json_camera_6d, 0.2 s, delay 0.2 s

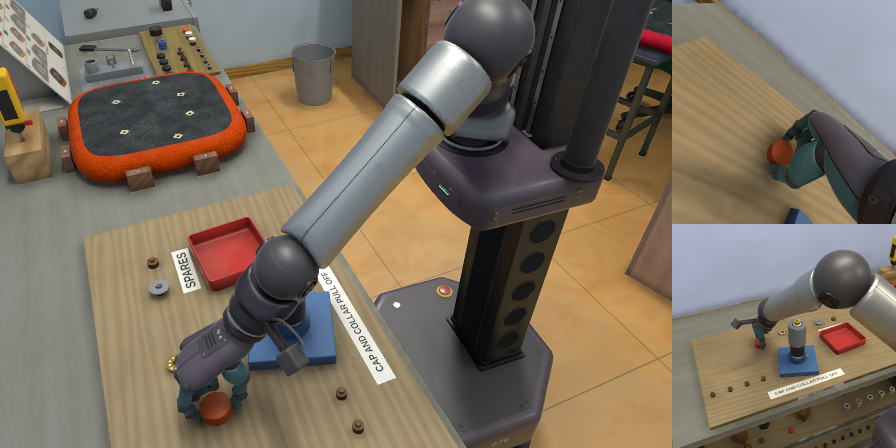R -161 244 741, -2 77 64, -93 23 -30, 22, tips 15 21 124, 15 73 125, 6 45 63, -10 43 56, -22 42 51. Camera 1478, 0 -76 -65
{"arm": {"position": [-0.161, 0.244, 0.741], "rotation": [0.376, 0.600, -0.706, -0.927, 0.230, -0.298], "gripper": 0.022, "thumb": [0.015, 0.021, 0.124], "index": [0.015, 0.073, 0.125], "middle": [0.006, 0.045, 0.063], "ring": [-0.010, 0.043, 0.056], "little": [-0.022, 0.042, 0.051]}}

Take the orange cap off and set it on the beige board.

{"arm": {"position": [-0.161, 0.246, 0.742], "rotation": [0.376, 0.600, -0.707, -0.927, 0.230, -0.298], "gripper": 0.038, "thumb": [0.015, 0.010, 0.124], "index": [0.014, 0.083, 0.125], "middle": [0.006, 0.043, 0.069], "ring": [-0.010, 0.041, 0.059], "little": [-0.022, 0.040, 0.054]}}
